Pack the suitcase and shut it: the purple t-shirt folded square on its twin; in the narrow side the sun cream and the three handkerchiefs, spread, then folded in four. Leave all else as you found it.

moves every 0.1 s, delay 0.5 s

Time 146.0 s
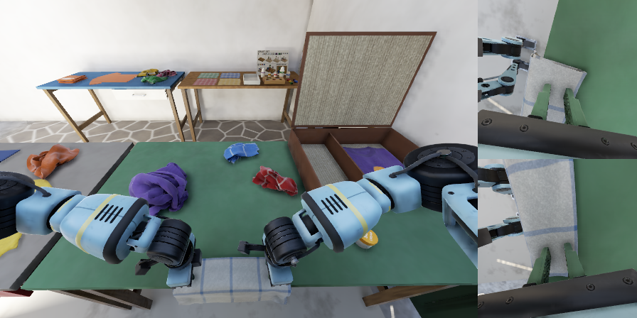C541 R519644282500600500490500600024e586553295 L458643282500600500491500600024e387561285 E500541

hold
hold
hold
hold
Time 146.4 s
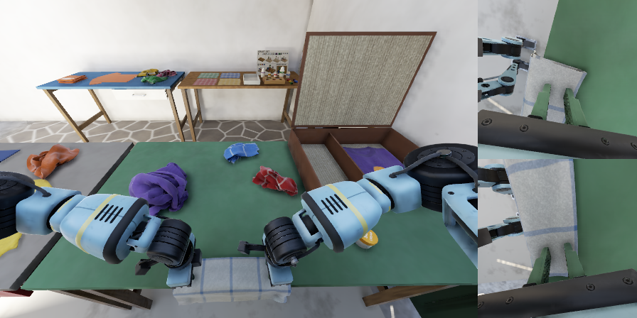C541 R519644282500600500490500600024e586553295 L458643282500600500491500600024e387561285 E500541

hold
hold
hold
hold
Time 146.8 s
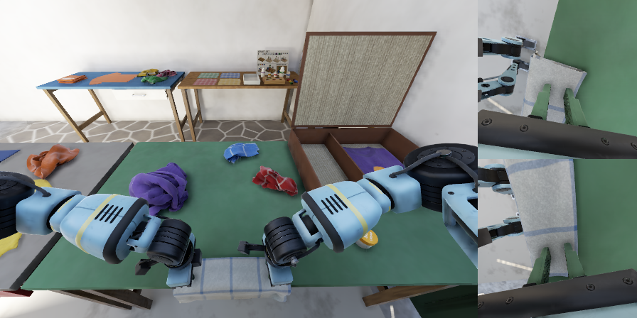C541 R519644282500600500490500600024e586553295 L458643282500600500491500600024e387561285 E500541

hold
hold
hold
hold
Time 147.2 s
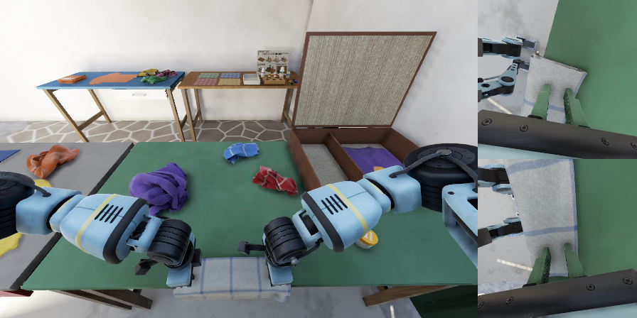C541 R519644282500600500490500600024e586553295 L458643282500600500491500600024e387561285 E500541

hold
hold
hold
hold
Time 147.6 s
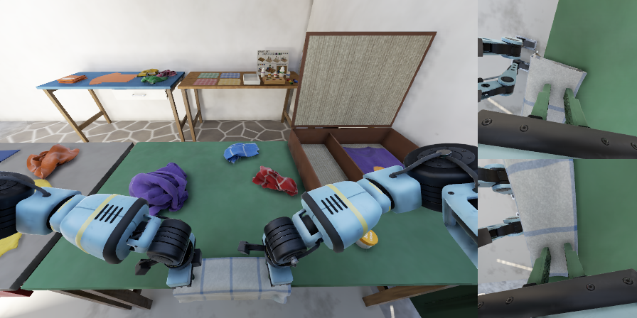C541 R519644282500600500490500600024e586553295 L458643282500600500491500600024e387561285 E500541

R500501506e498496501 L500501506
R500501514 L500501513
R500501521 L500501521
R500501524 L500501525
R500501528 L500501528
R500501530 L500502530
R500501532 L500502532
R500501533e495498502 L499502533e507495505
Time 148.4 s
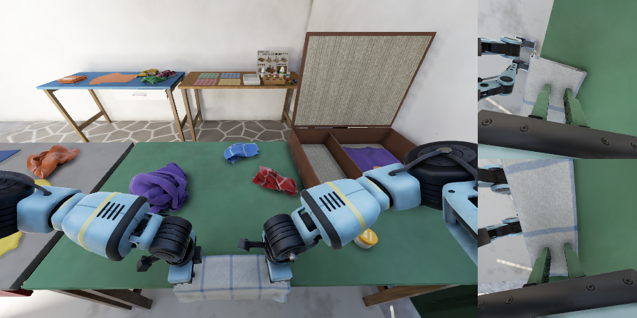C541 R519644285500600500490500600024e586552295 L458643284500600500491500600024e387560285 E500541

R500501534e494498502 L500502534
R499501534e494500502 L500502534
R499501532 L500502533
R500501530 L500502531
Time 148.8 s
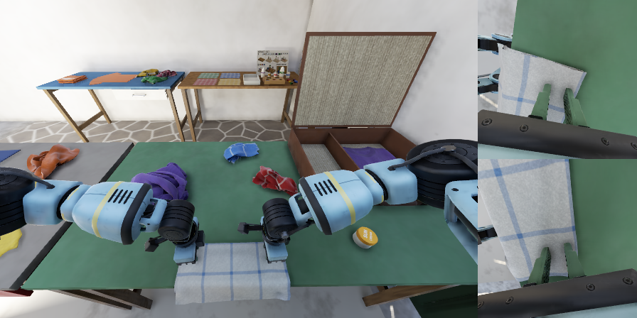C541 R519644294500600500490500600024e586551295 L458643294500600500491500600024e388559286 E500541

R500502527 L500502527
R500502524 L500502524
R500501519 L499502520
R500501515 L500502515
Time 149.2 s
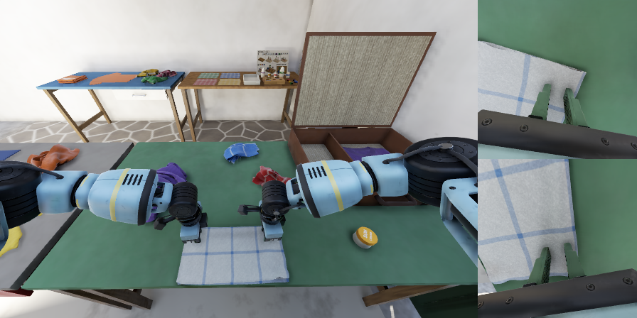C541 R519644308500600500490500600024e584551296 L458643307500600500491500600024e391557288 E500541

L500502509
R500502503
hold
hold
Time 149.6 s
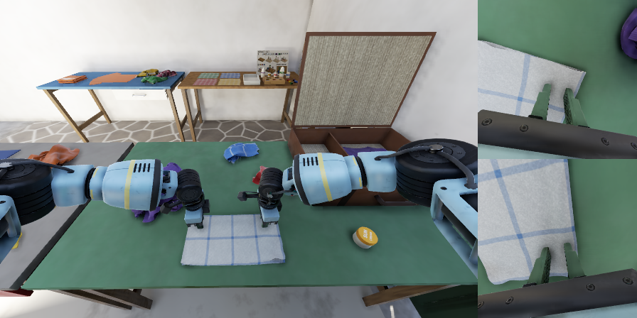C541 R519644322500600500490500600024e581552297 L457643321500600500491500600024e395558290 E500541

R499492500 L499494501
R499482499 L498485501
R499476498 L498478501
R499478497500499500503 L498477499500500500503e495485499
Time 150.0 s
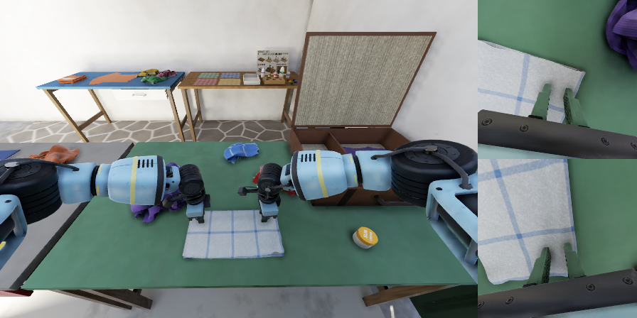C541 R519644326500600500490500600024e580553297 L457643325500600500491500600024e396558291 E500541

R497483497500494500500 L497479499e495485499
R496490497500488500507 L495482499500499500500
R494493496500484500500e497493501 L493484498
R493493496500484500510 L491483497500499500503
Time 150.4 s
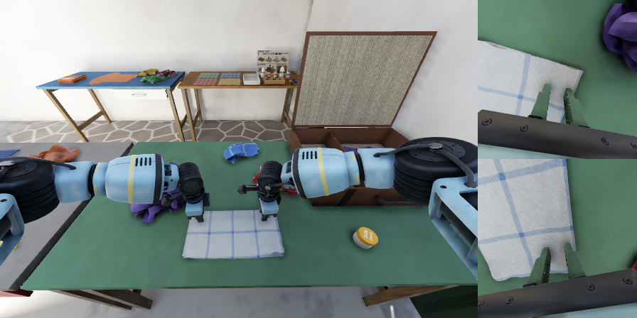C541 R518641325500600500490500600024e581550296 L457641325500600500491500600024e395557290 E500541

R491493494500484500500 L488483496
R490493494500484500504 L487484494500499500500
R489494494500485500500 L486484494
R488495493500485500503 L485484493500499500504
